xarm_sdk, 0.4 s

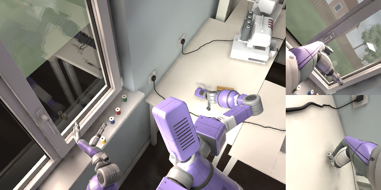R 272 -634 15, 1 -56 -83, 100 1 0, 6, tips 15 32 125, 15 61 126, 6 43 74, -10 40 66. L 470 179 622, 47 -88 2, -88 -47 4, 96, tips 15 12 123, 21 -106 124, 4 -106 125, -13 -107 122. Camera -36 487 1557, 35 -47 -81, -84 -54 -4
right.set_servo_cartesian([271.9, -634.1, 14.6, 179.7, 34.0, 90.4])
right.set_gripper_position(50)
right.move_thumb(15.0, 31.5, 124.5)
right.move_index(15.3, 61.2, 126.2)
right.move_middle(6.4, 43.2, 74.2)
right.move_ring(-9.9, 40.2, 66.4)
left.set_servo_cartesian([470.1, 178.6, 622.1, 60.3, -87.1, 58.1])
left.set_gripper_position(850)
left.move_thumb(15.0, 12.0, 123.1)
left.move_index(21.1, -105.7, 124.2)
left.move_middle(4.0, -106.2, 125.3)
left.move_ring(-12.6, -106.9, 121.5)

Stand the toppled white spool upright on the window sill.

right.set_servo_cartesian([271.3, -633.9, 17.0, 179.8, 34.0, 90.4])
right.set_gripper_position(0)
right.move_thumb(15.9, 40.3, 122.1)
right.move_index(17.4, 49.7, 122.9)
right.move_middle(6.4, 43.2, 72.3)
right.move_ring(-9.9, 40.2, 64.4)
left.set_servo_cartesian([470.1, 178.4, 622.1, 60.0, -87.1, 58.3])
